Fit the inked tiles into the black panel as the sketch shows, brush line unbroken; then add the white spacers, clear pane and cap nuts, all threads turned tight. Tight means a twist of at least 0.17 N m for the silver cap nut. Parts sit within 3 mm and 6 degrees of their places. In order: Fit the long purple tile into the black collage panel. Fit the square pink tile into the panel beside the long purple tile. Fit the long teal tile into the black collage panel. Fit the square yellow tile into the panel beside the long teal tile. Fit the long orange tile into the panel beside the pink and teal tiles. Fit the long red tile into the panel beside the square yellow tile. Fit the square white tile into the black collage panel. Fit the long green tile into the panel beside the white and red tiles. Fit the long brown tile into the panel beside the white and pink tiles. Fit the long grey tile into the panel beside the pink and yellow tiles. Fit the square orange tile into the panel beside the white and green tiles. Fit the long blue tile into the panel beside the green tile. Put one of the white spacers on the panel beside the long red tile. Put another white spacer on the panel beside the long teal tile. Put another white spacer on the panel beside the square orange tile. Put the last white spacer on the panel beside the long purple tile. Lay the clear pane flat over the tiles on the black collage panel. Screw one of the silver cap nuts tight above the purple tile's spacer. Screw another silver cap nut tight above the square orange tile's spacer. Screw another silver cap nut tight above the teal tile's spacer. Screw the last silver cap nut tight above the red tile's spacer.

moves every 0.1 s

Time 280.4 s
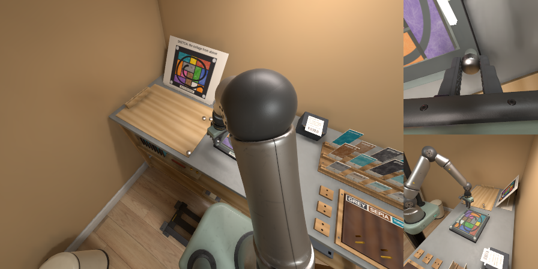C556 R520660349500600500422500438023e518536285

R500501500500475500510
R500501500500450500508
R500500500500441500500
R500499500500441500500
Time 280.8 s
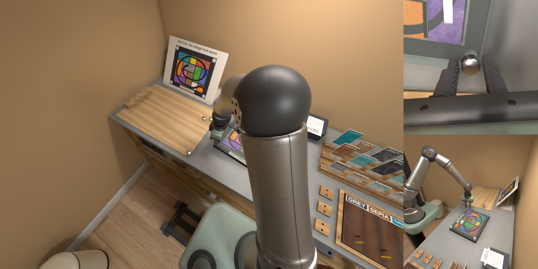C556 R520660348500600500471500404031e524535286

R500500500500441500500e523498505
R500500500500442500500
R500499500500442500500
R500500500500442500500
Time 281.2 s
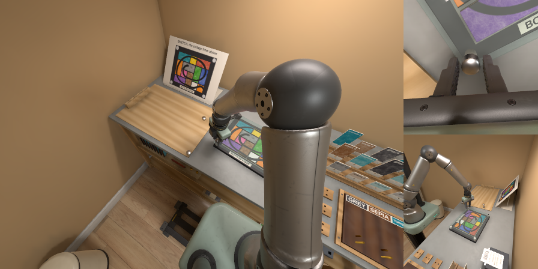C556 R520659348500600500557500418031e533535288

R501500500500442500500
R500500500499442500500
R500500500499442500500
R500500500500442500500
